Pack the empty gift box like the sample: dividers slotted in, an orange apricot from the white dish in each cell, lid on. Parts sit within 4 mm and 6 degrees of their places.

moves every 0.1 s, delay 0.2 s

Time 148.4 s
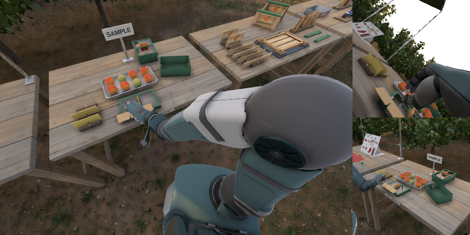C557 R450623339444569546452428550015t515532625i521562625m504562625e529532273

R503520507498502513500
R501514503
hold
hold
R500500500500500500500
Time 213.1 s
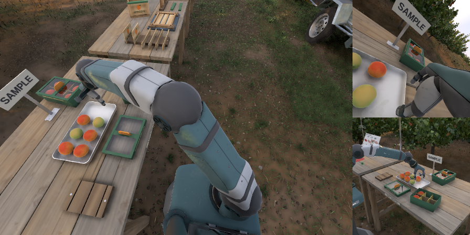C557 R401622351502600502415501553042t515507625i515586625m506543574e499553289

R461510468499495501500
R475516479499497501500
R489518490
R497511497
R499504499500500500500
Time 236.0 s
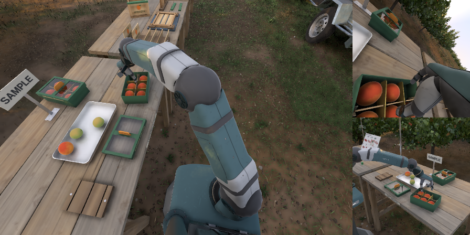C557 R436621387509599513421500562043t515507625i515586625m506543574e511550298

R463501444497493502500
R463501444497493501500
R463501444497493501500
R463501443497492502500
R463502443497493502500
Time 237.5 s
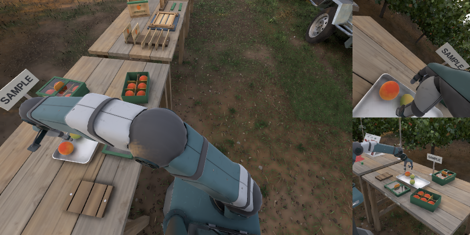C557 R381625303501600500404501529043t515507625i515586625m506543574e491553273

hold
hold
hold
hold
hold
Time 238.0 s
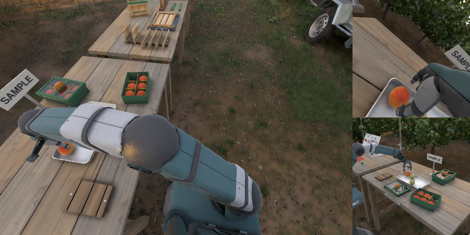C557 R379629301500600500404500528043t515507625i515586625m506543574e490554273

R500508499t500503500i500495500
R500517499
R499519500t500503500i500495500
R500515500t500503500i500495500
R500508500i500495500
Rt500503500i500495500
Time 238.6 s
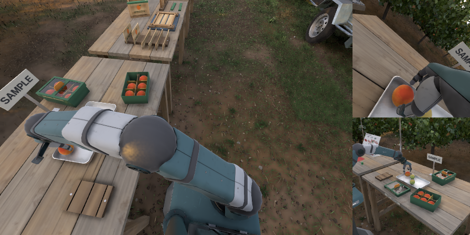C557 R379635301500600500404500528037t515510625i515580625m506543574e488556273

Rt500503500i500495500
Rt500499500i500499500
R501500500t501504499i501496499m500500499
Rt501506499i501494499m500500497
hold
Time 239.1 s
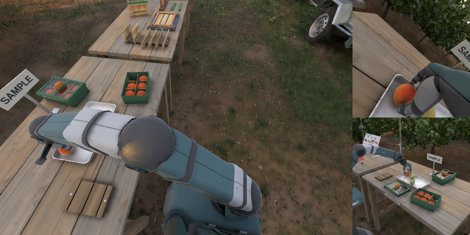C557 R379637301500600500404500528033t515511625i515576625m506544574e488556273

R500497500t500507500i500493500m500500497
R500486500m500500497
R501473501t500507500i501493499m500500497
R504461507500501500500t500508499i501492498m500500497
R509457517501502500500
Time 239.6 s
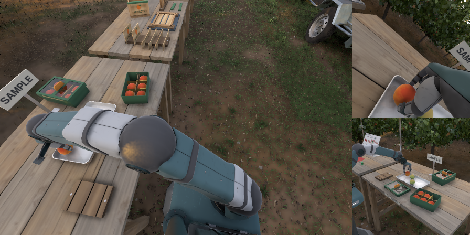C557 R379631301500600500404500528031t515513624i515574626m506544569e490554273

R517470535501504500500m500500497
R526488551502507500500
R530499559502508499500
R531499561502508499500
R532500561502508499500
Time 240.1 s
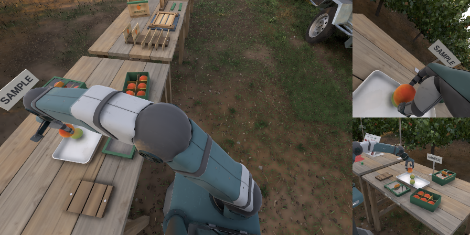C557 R389619320501600502407500536030t515513624i515574625m506544565e497550278

R531500561502508499500
R531499562502508499500
R532499562502508499500
R533500562502508499500
R532500562502508499500
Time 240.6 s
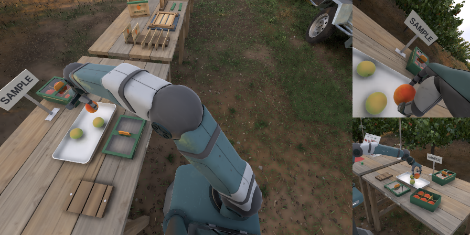C557 R405619351503600505413500550030t515513624i515574625m506544565e502550288

R532499561502507499500
R532499561502507498500
R532499561502507498500
R531500562502507499500
R531500560503506499500
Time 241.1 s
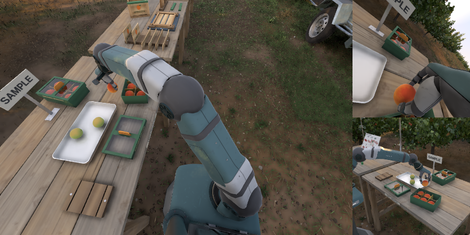C557 R421619383507599508421501561030t515513624i515574625m506544565e504557301

R530499555502506499500
R523499543502505499500
R516499530
R509499515501501499500
hold
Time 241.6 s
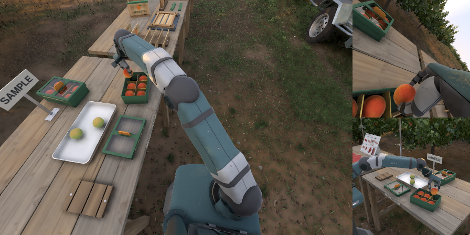C557 R433619407510599510427500568030t515513624i515574625m506544565e505569314

hold
R500500500
R500502500
R499511501
R498521501
R498525500
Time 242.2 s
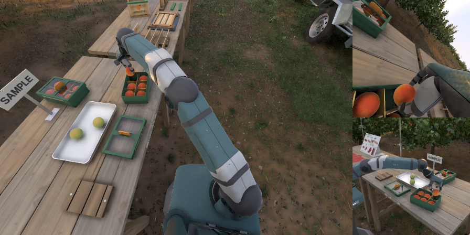C557 R434620409510599510427500568030t515513624i515574625m506544565e505570315

R499522500
R500514500
R501508500
hold
hold
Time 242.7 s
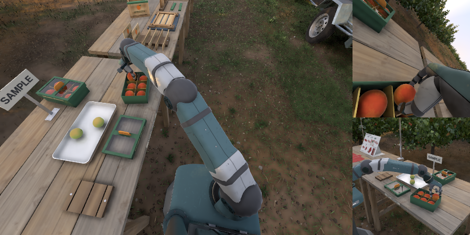C557 R434630409510599510427500568030t515513624i515573625m506544565e505572315

hold
R500501500t500504500i500497500
Rt500501500i500501500
R500495499t500498500i500502500
R500488499t500496500i500504500
R501479498t500492500i500511500m500500502
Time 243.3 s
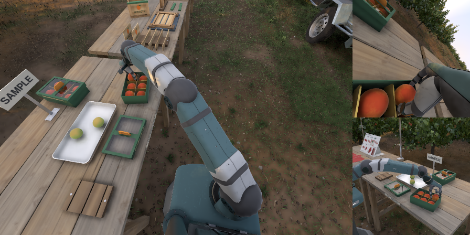C557 R434630409510599510427500568032t515512624i515574625m506544565e505571315

R503474498t500495500m500500505
R502478498t500498500m500500506
R501488499i500503500m500500506
R500495500m500500504
hold
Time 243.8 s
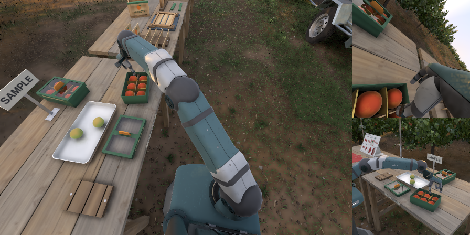C557 R434620408510599510427500568043t515507624i515585625m506543571e506569314

Rm500500501
Rm500500501
hold
Rt500498501i501503501m500500505
Rt500493501i503509501m499503520
Rt500486500i505515500m498523542
Rt500484498i505515498m498555544
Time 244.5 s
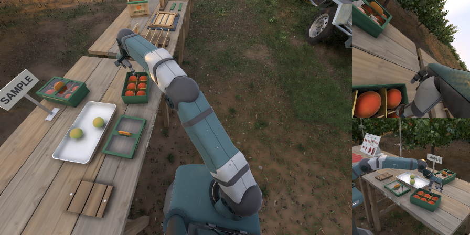C557 R435620408510599510427500568048t515504625i516590626m506543581e506569314

Ri504510498m499552528
Rm500535508
Rm500518500
hold
Rt500502501i500499501m500501500
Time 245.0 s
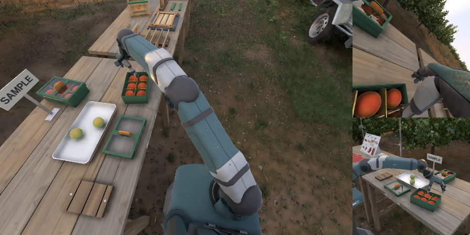C557 R435620408510599510427500568096t515488623i521606624m504601626e506569314

R502500498499503502500t500515501i500488501m500489500
R506500495498507505500t500511501i500486501
R511500491497511508500t500512500i500487500m500489499
R514500487496515511500i500488500m500488500
R516500485495519514500t500505498i500487500m500488500
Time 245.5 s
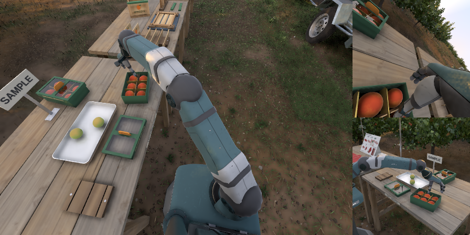C557 R437620406504600507434498575076t515502626i521592625m504593625e508563312

R518500484494520515500t500510499i500487500m500488500
R519501484493520515500t500512500i500488500m500488500
R518501483493519515500t500512500i500488500m500488500
R518501483494519515500t500511500i500495500m500490500
R518501483494519515500t500510500i500496500m500495500
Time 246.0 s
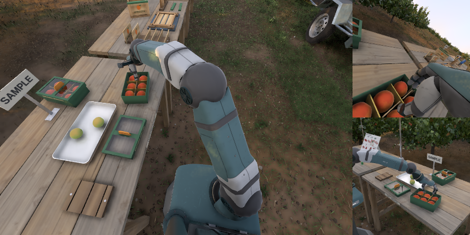C557 R444621397479598500465493593043t515515624i521572625m504574625e517549302

R518502483493518515500t501500500i500498500m500499500
R517502484494517515500t501503499i500494499m500498499
R515501487495514513500t500499500i500499500m500499500
R511501490496510509500t500505500i500498500m500498500
R506501494497506505500t500503501i500502501m500500501
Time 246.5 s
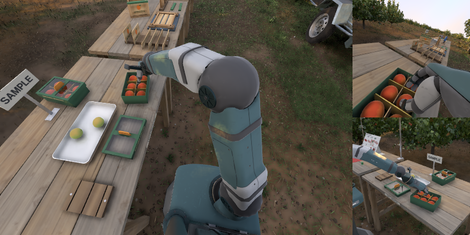C557 R452621389453588501497498600030t516522624i521566625m504568625e525540293

Rt500502500i500499500m500499500
Rt500501500i500502500m500501500
R500499500500500500500i500501500
hold
R500500500
hold
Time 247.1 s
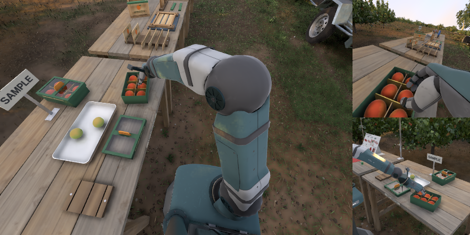C557 R453621388449586501503500600028t516525624i521568626m504569625e526539291

R500500501 B499500501
B493500501
B481500501
Rm500499500 B468500503
B457499509
B447499510
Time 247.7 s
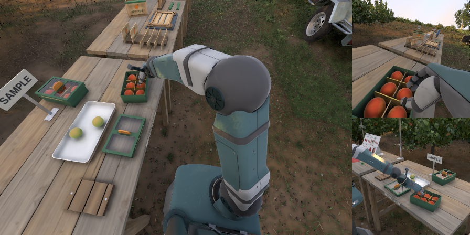C557 R453621388449586501503500600028t516525624i521568626m504568625e525539291

B440498509
R501499499 B435498507
B433498506
B434498503
B438498503
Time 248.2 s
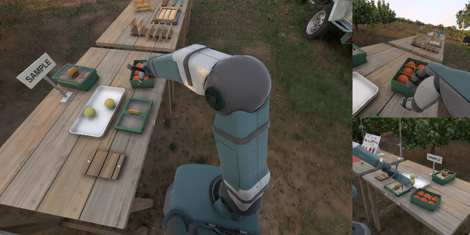C557 R453621388449586501503500600027t516525624i521568626m504568625e526539291

B443498501
B452498500
B462499498
B474499497
B487499497
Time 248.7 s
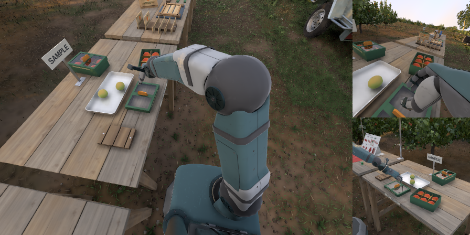C557 R454621388449586501503500600027t516525624i521568626m504568625e526539292

hold
hold
hold
hold
hold
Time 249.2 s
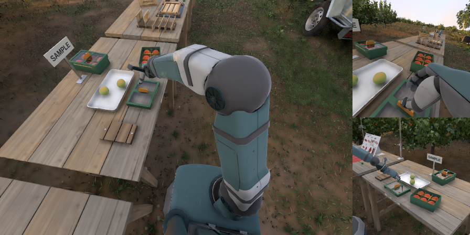C557 R453621388449586501503500600027t516525624i521568626m504568625e526539291

R501512499t499502500i500497500m500498500 B500500500
R502523498t499504500i500494500m500495500
R502528498m500495500
R501525499t500504500i500494500m500495500
R501521500t500504500i500494500m500495500
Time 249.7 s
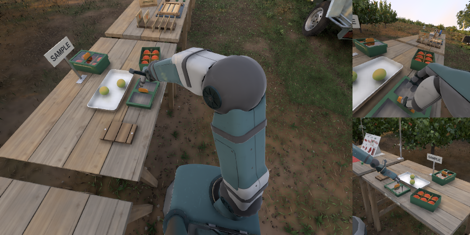C557 R454629387449586501503500600020t515529624i521563626m504564625e524541293

R500518500t500504500i500494500m500495500
R500513500t500504500i500494500m500495500
R500508500t500504500i500494500m500495500
R501504500t500504500i500494499m500495500
Rt500504500m500495500
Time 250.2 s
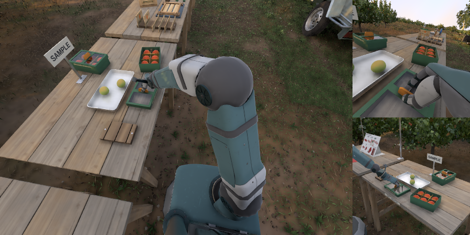C557 R454637387449586501503500600006t515534624i521555626m504556626e522543297

Rt500503499m500500499
Rt501508497i499494497m500499498
Rt501512495i499491496m500498498
Rt501512496i499491496m500498499
Ri499490496m500498499
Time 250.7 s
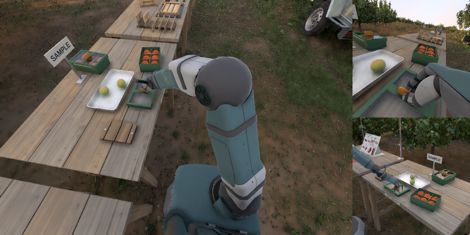C557 R454637387449586501503500600001t515537624i521552625m504553624e522543297

R500498500i499491497m500497499
R500488500
R500475500
R500463500
R500456500
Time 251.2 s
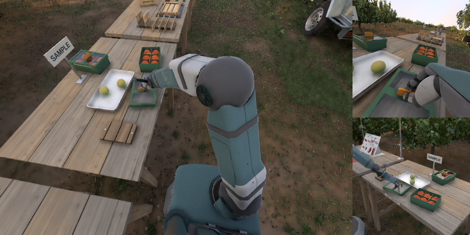C557 R454633387449586501503500600001t515537624i522551625m504553625e524542295

R500461500
R500471500
R500486500
R500495500
Rt503511497m501496498
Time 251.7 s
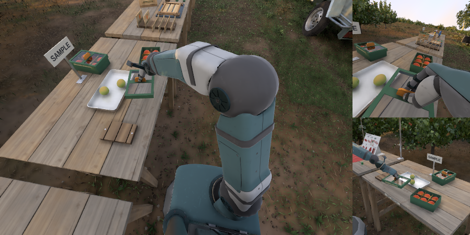C557 R454616387449586501503500600001t514537624i522551625m504553625e527538289

hold
B501500500
B507500500
R500500500 B518500500
B532500501
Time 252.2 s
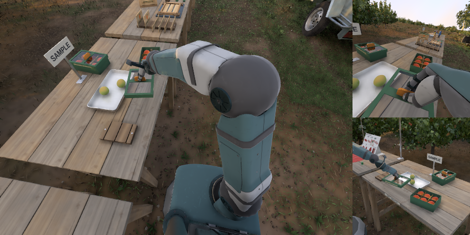C557 R454616387449586502503500600001t515537624i522551625m505553625e527538290

B545500502
B555500503
B561500502
B564500502
B565500502
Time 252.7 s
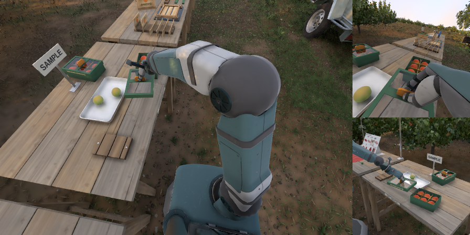C557 R454616387449586501503500600001t515537624i522551625m505553625e527538289

Rm500495497 B562500502
B556500501
B548500501
B537500501
B524500501
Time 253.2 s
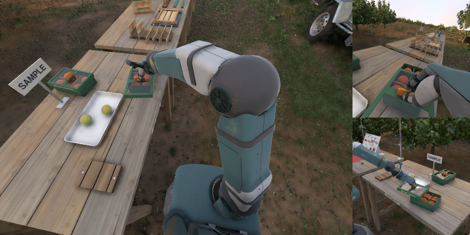C557 R454616387449586501503500600000t515537624i522551625m505553624e527538289

hold
hold
hold
hold
hold
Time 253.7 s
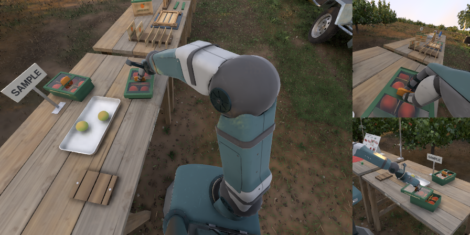C557 R454616387449586501503500600000t515537624i522551625m505553624e527538289

hold
hold
R496500509
R491499519499500499500
R486500530498500498500
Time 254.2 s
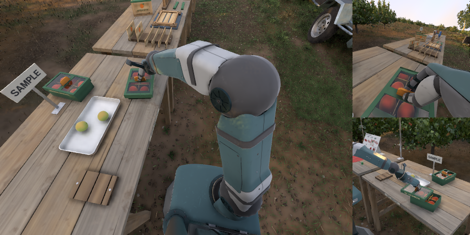C557 R453616388449586501503500600000t515537624i522551625m505553624e526539290

R484499535498500498500
R486500531
R491499522500500499500
R496499511t504511496i498493497
R498499504500500500500
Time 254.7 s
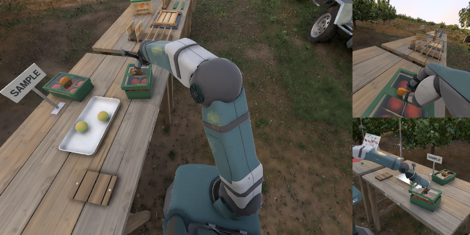C557 R447616403452588499503503600000t515537624i522551625m505553624e520548302

hold
hold
R500499496504498500500
R500499494507495499500
R499499492509494499500
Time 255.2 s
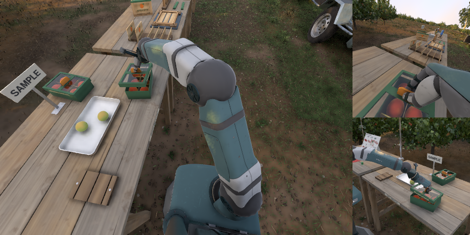C557 R446616403452588500502501600000t516537624i520553626m505552624e519548302

R499502493508494499500
R499505496505496499500
R500508499t502511497i500491497
R500509500
R500508500
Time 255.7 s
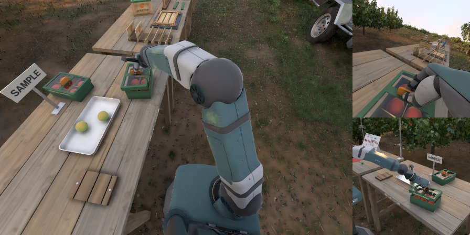C557 R446617401453588506494490599000t516537624i521553626m505552624e520546300

R502505501
R503503502
R503501502500500500500
R503501502
R502502501
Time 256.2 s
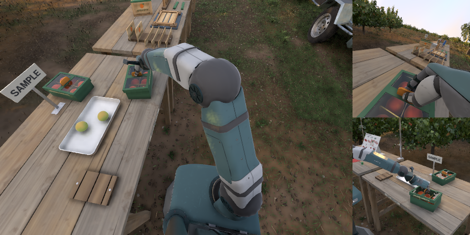C557 R446620402454588506494490599000t516537624i521552626m505552624e520547301

R501504501500500500500
R501506501499500500500
R501507501498500499500
hold
hold
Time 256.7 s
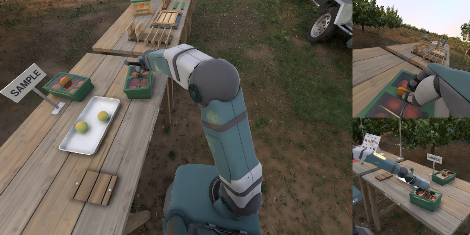C557 R447623402454589505494492599000t516537624i521552626m505552624e520548302

Rt501511496
hold
R501500500
R501503500499500499500
R501506501498500499500
R501507501
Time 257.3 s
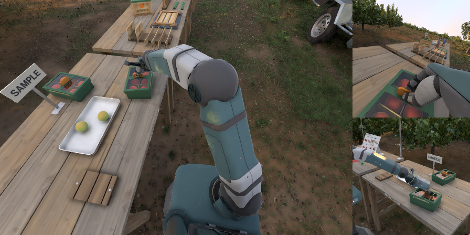C557 R447623402455589504494492600000t516537624i521552626m505552624e520548302

R500506500
hold
R500502500
hold
R500501500
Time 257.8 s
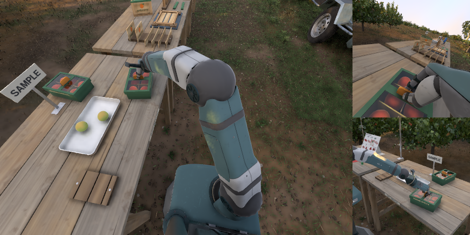C557 R447626403455589503494494600000t516537624i521552626m505552624e519549303

Rt501508498i499494498m500497499
R500500500t500503499i500498499m500499499
Rt500499500i500501500m500501500
R500499500t500497500i500504500m500503500
R500497500t500495500i500505500m500505500
R500488500t500482500i501521499m500513500
R502477498t500473500i500530499m500524501
R509467489t500466500i499530500m500535502
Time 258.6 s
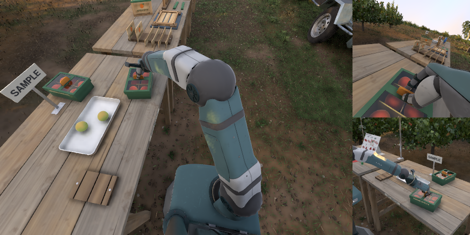C557 R447625402456590503494494600010t515532624i521557626m505556624e519548302

R517463478t500472500i499531500m500538501
R524465467
R528470460499501500500t500490498m500515499
R529473458i500505498
R527476460t500496499
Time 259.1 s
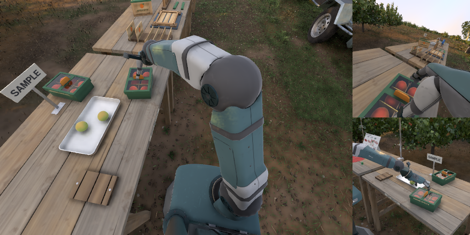C557 R455608392455589504495493600095t515492624i521602625m505603626e529537288

R521482469
R514488479i500504499
R507495490
hold
R500500500
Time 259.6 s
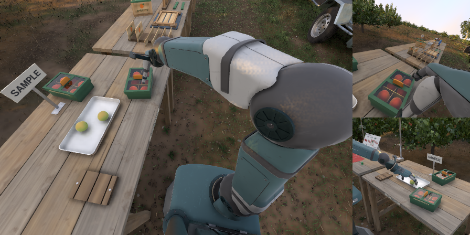C557 R466598376455589504496494600096t515488623i521604625m504606625e538531273

hold
hold
hold
hold
hold
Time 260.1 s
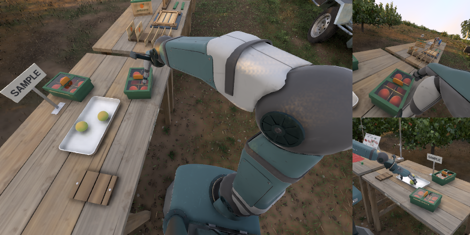C557 R466598376456590503496494600096t515488623i521606624m504606625e538531273

hold
R500500500
hold
hold
hold
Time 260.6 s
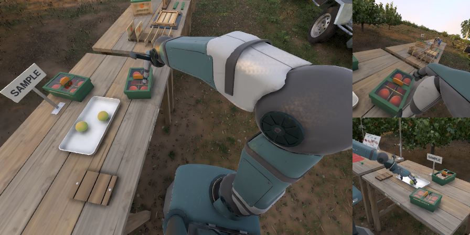C557 R466598376456590503496494600096t515488623i521606624m504606625e538531273

done
